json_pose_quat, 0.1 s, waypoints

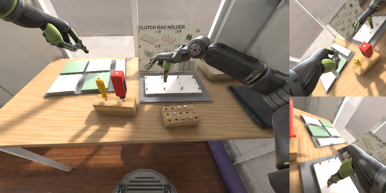R 568 -66 128, 5 26 -96, 70 68 22, 96, tips 15 -12 123, 23 103 125, 6 106 125, -10 40 66, -21 39 59. L 428 237 289, 0 1 -100, -95 33 0, 0, tips 33 -78 95, 28 -106 124, 5 -40 64, -10 -37 59, -22 -37 55. Base. Head 0 47. Camera 100 -4 455, 68 0 -73, 0 -100 0
{"right": {"position": [0.568, -0.066, 0.128], "rotation": [0.028, -0.378, -0.916, -0.131], "gripper": 0.096, "thumb": [0.015, -0.012, 0.123], "index": [0.023, 0.103, 0.125], "middle": [0.006, 0.106, 0.125], "ring": [-0.010, 0.040, 0.066], "little": [-0.021, 0.039, 0.059]}, "left": {"position": [0.428, 0.237, 0.289], "rotation": [0.002, -0.580, 0.815, 0.002], "gripper": 0.000, "thumb": [0.033, -0.078, 0.095], "index": [0.028, -0.106, 0.124], "middle": [0.005, -0.040, 0.064], "ring": [-0.010, -0.037, 0.059], "little": [-0.022, -0.037, 0.055]}, "base": [0.000, 0.000, 0.000], "head": [0.001, 0.823]}

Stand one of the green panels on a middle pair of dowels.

{"right": {"position": [0.569, -0.065, 0.127], "rotation": [0.028, -0.378, -0.916, -0.130], "index": [0.024, 0.106, 0.124], "middle": [0.006, 0.107, 0.125], "little": [-0.021, 0.040, 0.059]}, "left": {"position": [0.429, 0.239, 0.288], "rotation": [0.001, -0.581, 0.814, 0.000], "thumb": [0.034, -0.078, 0.095], "index": [0.029, -0.111, 0.121], "ring": [-0.010, -0.038, 0.060]}, "base": [0.037, 0.070, 0.071], "head": [-0.001, 0.822]}
